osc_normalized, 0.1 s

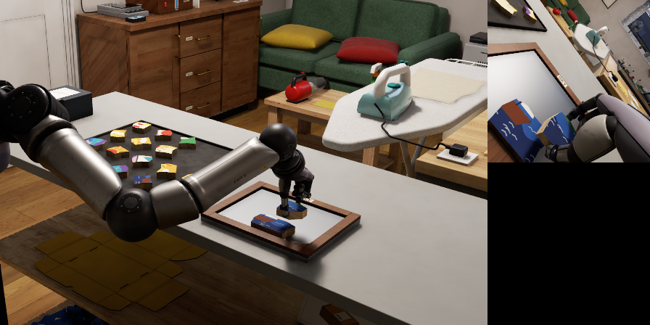R 272 -613 913, 0 0 -100, 96 -29 0, 27, tips 12 11 105, 12 64 105, 5 38 53, -8 36 47. Base. Camera -913 -849 1522, 88 26 -39, 29 -96 3

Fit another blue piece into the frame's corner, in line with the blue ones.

[-0.039, -0.037, -0.025, 0.000, 0.000, 0.000, 0.72, 0.000, 0.000, 0.000, 0.000, 0.000, 0.000, 0.000, 0.000, 0.000, 0.000, 0.000, 0.000, 0.000, 0.000, 0.000]
